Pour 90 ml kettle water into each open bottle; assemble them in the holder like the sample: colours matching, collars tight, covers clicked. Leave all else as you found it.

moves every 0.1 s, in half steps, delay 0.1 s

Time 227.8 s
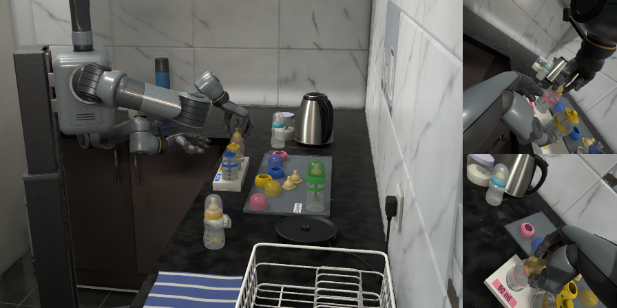C518 R505648749500600500599500513039t517519624i526574625m506575625r487542558e471601654 L474653732595525483483500401068t516496624i527412625m506411625r487460567e365657779

Rr500498506
Rr500499505
hold
R500498500
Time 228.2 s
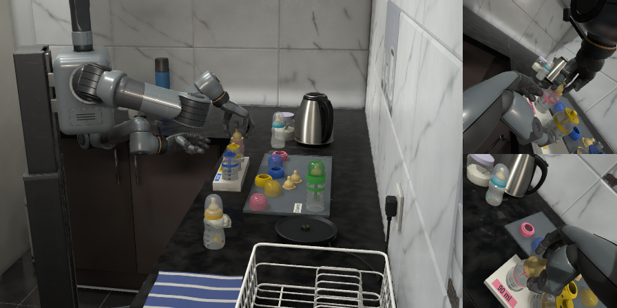C518 R505648749500600500599500513046t517516624i526578625m506578625r487540566e471601654 L474653732595525483483500401068t516496624i527412625m506411625r487460567e365657779

R500486500r500500501
R500472500
R501458497
R508448493500502500500
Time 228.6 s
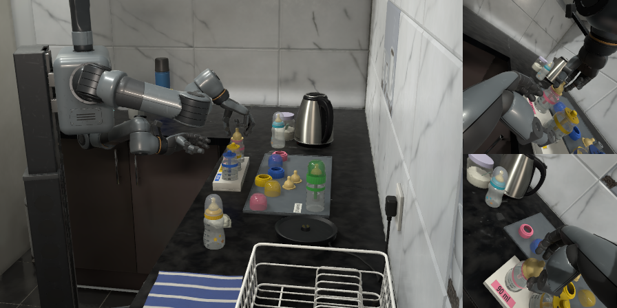C518 R505644749500600500599500513046t517516624i526578625m506578625r487540567e472599654 L474653732595525483483500401068t516496624i527412625m506411625r487460567e365657779

R529456475e503472482
R551474457
R566506446
R573532442
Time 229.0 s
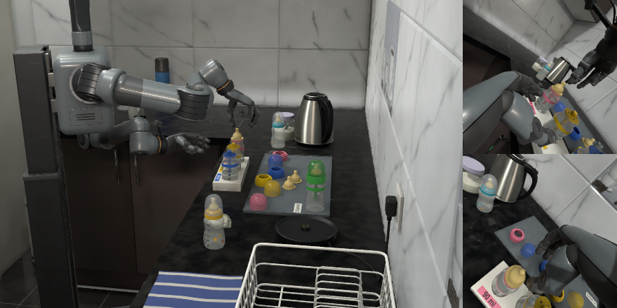C518 R513636742500600500599500513046t517516624i526578625m506578625r487540567e471595648 L474653732595525483483500401068t516496624i527412625m506411625r487460567e364657779

R573542442
R573544442
R571544443
R573544442e491504477
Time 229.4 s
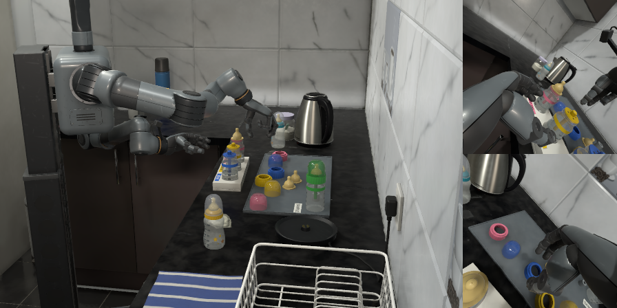C518 R529646730499600500599501513046t517516624i526578625m506578625r487540567e469598641 L474653732595525483483500401068t516496624i527412625m506411625r487460567e365657779

R571542440e492504484
R571542440e493508488
R569544444e494512494
R568546447501500497500e498512501
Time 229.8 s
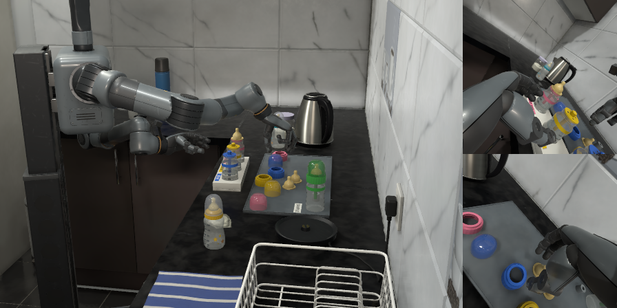C518 R546656715499600500599501513046t517516624i526578625m506578625r487540567e468599639 L474653731595525483483500401068t516496624i527412625m506411625r487460567e364657779

R552542459
R533534473
R514520489
hold
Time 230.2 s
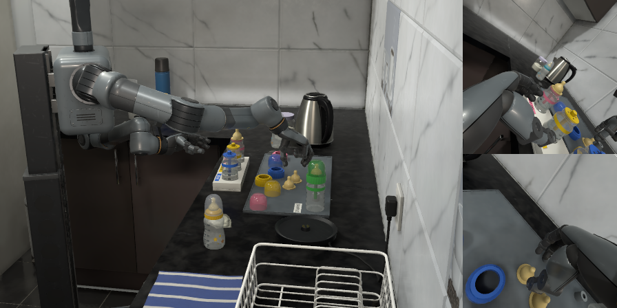C518 R554664709499600500599501513046t517516624i526578625m506578625r487540567e467602640 L474653731595525483483500401068t516496624i527412625m506411625r487460567e365657779

hold
hold
R501520497t500501500m500499500
R501540497i500499500
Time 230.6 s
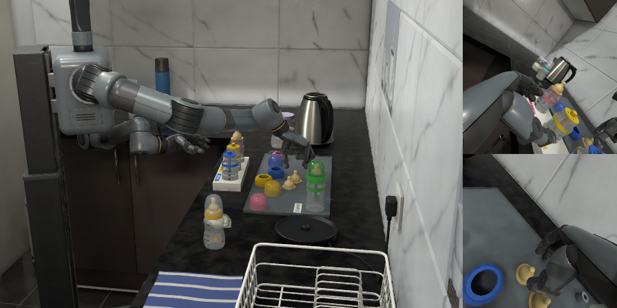C518 R554664709500600500599500513046t517516624i526578625m506578625r487540567e467602640 L474653732595525483483500401068t516496624i527412625m506411625r487460567e365657779

R500548500
R501540502
R500530500
R498520501
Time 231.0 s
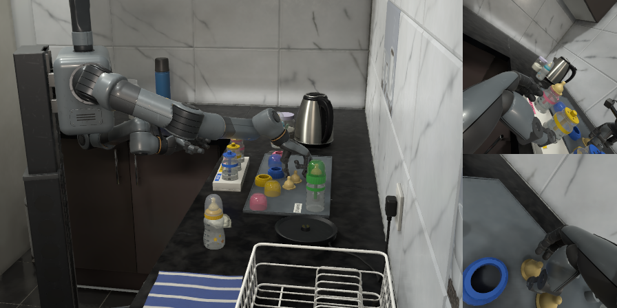C518 R554673709500600500599500513045t517516624i526577625m506577625r487540567e467607642 L474653732595525483483500401068t516496624i527412625m506411625r487460567e365657779

hold
hold
hold
Rt500505500i500495500m500495500
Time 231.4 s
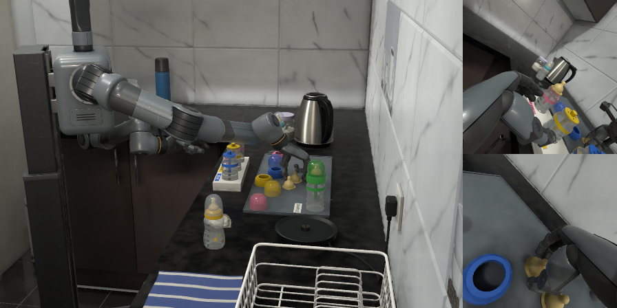C518 R554675709500600500599500513045t517516624i526577625m506577625r487540567e466607642 L474653732595525483483500401068t516496624i527412625m506411625r487460567e365657779

hold
Ri500495500m500495500
Rt500504500i500496500m500495500
Rt500504500i500496500m500495500
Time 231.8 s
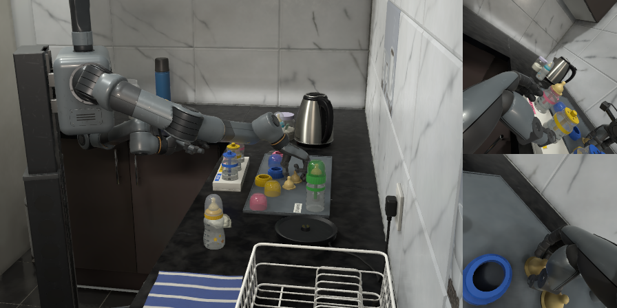C518 R554675709500600500599500513035t517521624i526572625m506572625r487540567e466607642 L474653732595525483483500401068t516496624i527412625m506411625r487460567e365657779

Rt500504500i500496500m500495500
Rt500504500i500496500m500499500
Rt500499500i500495500
Rt500503500i500499500m500497499
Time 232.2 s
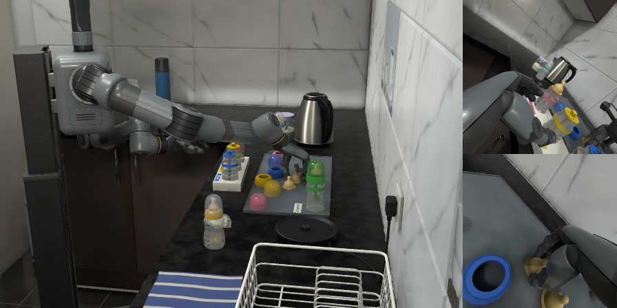C518 R554675709500600500599500513029t517523624i525568625m506569625r487540567e466607642 L474653732595525483483500401068t516496624i527412625m506411625r487460567e365657779

Rt501507498i500498499m500495498r500500498
Rm500496499r500500497
Rt501508499m500495499r500500497
R500496500t500507499i500498500r500500497
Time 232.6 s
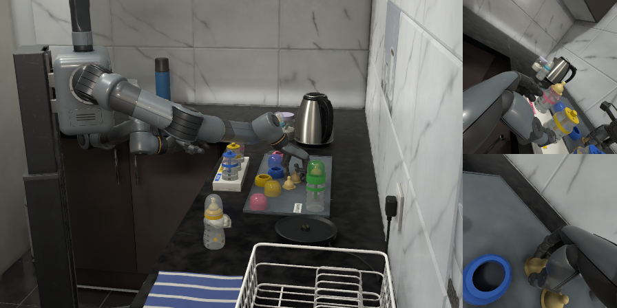C518 R554675709500600500599500513028t517523623i525567624m506569625r487540564e466607642 L474653732595525483483500401068t516496624i527412625m506411625r487460567e365657779

R500488500r500500497
R496474500i500497500r500500497
R486456504i500497499
R467444511t501507499m500494498r500501498e499474475
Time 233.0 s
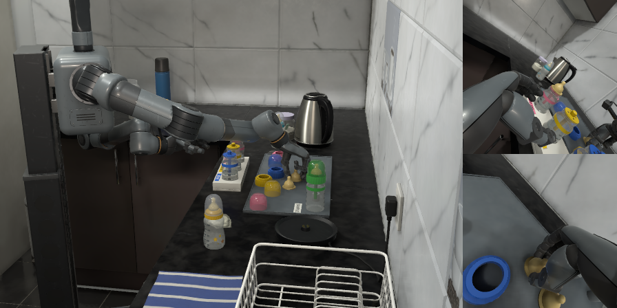C518 R553671709500600500599500513028t517524624i525567625m506569626r487540561e466605640 L474653732595525483483500401068t516496624i527412625m506411625r487460567e365657779

R442440521e499468471
R423442528t501508499r500501498
R413448529t501508498i500495499r500501498
R413452529499500503500m500498499
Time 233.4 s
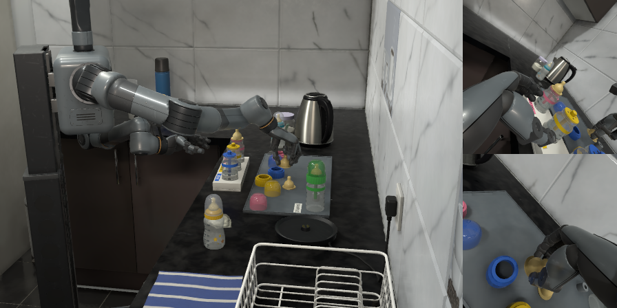C518 R541658713501600500599499513026t517525624i525568624m506566625r487542558e465600633 L474653732595525483483500401068t516496624i527412625m506411625r487460567e365657779

R411452531r500501499
R411452531r500501499
R411452531
R412452532e504482500
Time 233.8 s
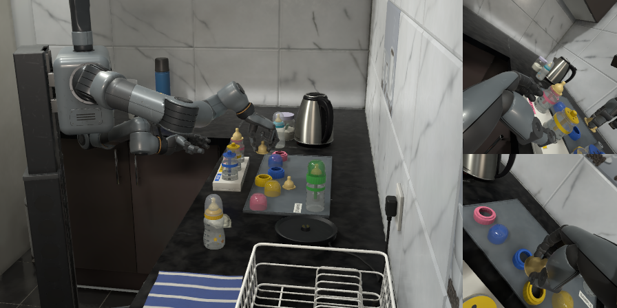C518 R522648720500600500599500513026t517525623i525568625m506566624r486543557e464598630 L474653732595525483483500401068t516496624i527412625m506411625r487460567e365657779

R412456532
R423474528
R446504519
R470518511t500507499i500496499
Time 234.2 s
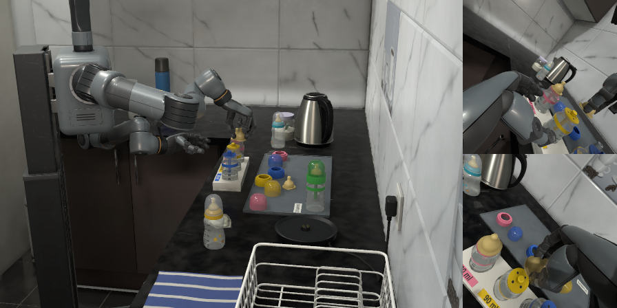C518 R505641726501600501599499513026t517525623i525568625m506566624r486543557e465597632 L474653732595525483483500401068t516496624i527412625m506411625r487460567e365657779

R489512505t500505499r500499501
Rm500499499
Rt501506499r500499502
Rm500499500
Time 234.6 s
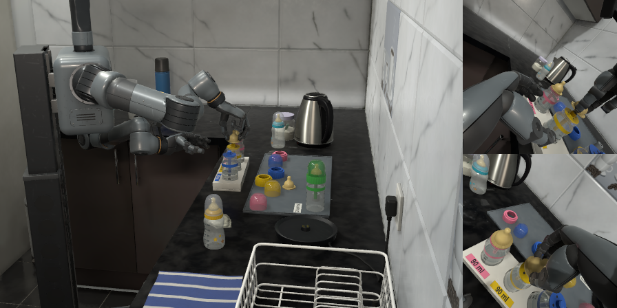C518 R502643727500600500599500512026t516524623i525567624m506566624r487542558e465598632 L474653732595525483483500401068t516496624i527412625m506411625r487460567e365657779

hold
hold
hold
hold
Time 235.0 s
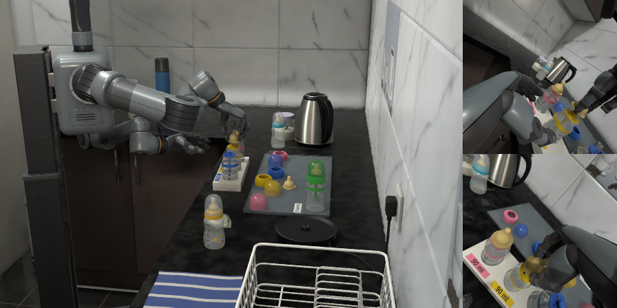C518 R502643727500600500599500513026t516524623i525568624m506566624r487542559e465598632 L474653732595525483483500401068t516496624i527412625m506411625r487460567e365657779

R499508498
R498516497
R498518497
R499518498
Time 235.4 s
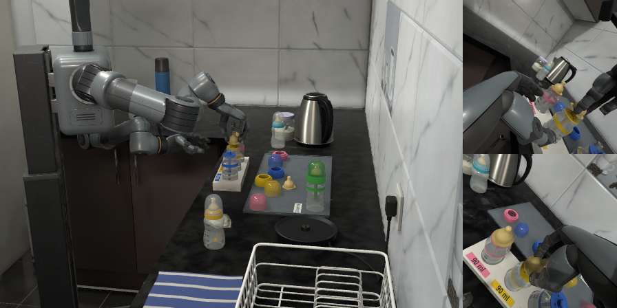C518 R502645726500600500599500513026t516524623i525568624m506566624r487542559e465599632 L474653732595525483483500401068t516496624i527412625m506411625r487460567e365657779

R500516500
R500512500
hold
Rt501507499
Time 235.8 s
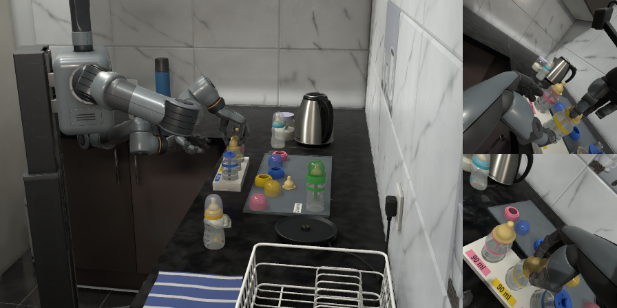C518 R502648726500600500599500513026t517524623i525567624m506566624r487542559e464600632 L474653732595525483483500401068t516496624i527412625m506411625r487460567e365657779

R500504500i500495499m500499500
Rt501508499r500501499
Rr500501498
hold
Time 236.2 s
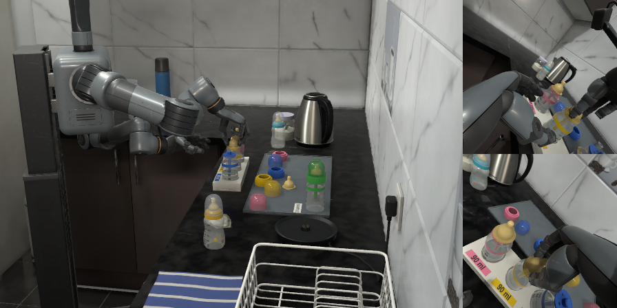C518 R502648726500600500599500513026t517524624i525567624m506565624r487542558e464600632 L474653732595525483483500401068t516496624i527412625m506411625r487460567e365657779

hold
hold
hold
hold
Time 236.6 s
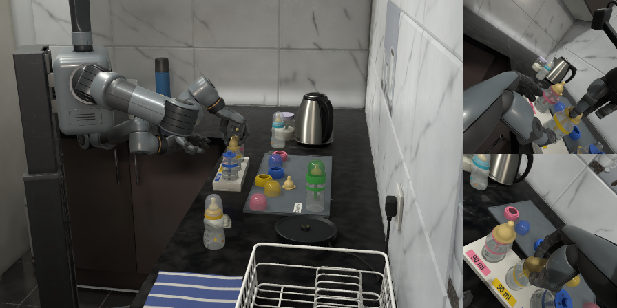C518 R502648726500600500599500513026t517524624i525567624m506565624r486543557e464600632 L474653732595525483483500401068t516496624i527412625m506411625r487460567e365657779

hold
hold
hold
R500504500t501503499i500498499
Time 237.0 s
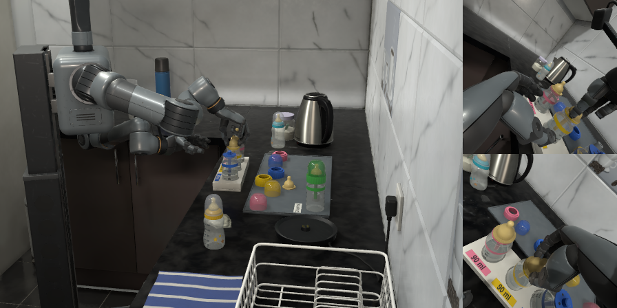C518 R502648726500600500599500513026t517524624i525567624m506565624r486543557e464600632 L474653732595525483483500401068t516496624i527412625m506411625r487460567e365657779

Rt500499500i500501500m500501500
Rt500499500
Rt500499500i500502500m500503500
Rt500498500i500502500m500503501
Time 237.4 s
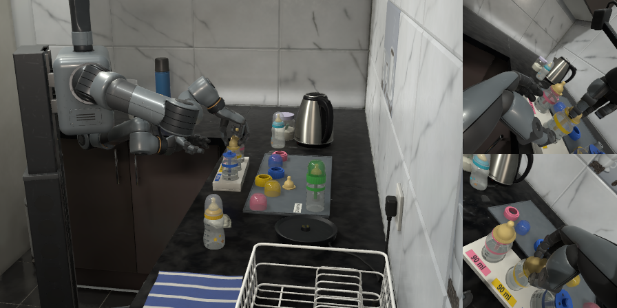C518 R502648726500600500599500513028t517523624i525569624m506566623r486543557e464600632 L474653732595525483483500401068t516496624i527412625m506411625r487460567e365657779

Rt500496500i500504500m500505501
Rt500491500i501508500m500512501r500498504
Rt500494500m500514501r500498506
Rm500513501r500498507
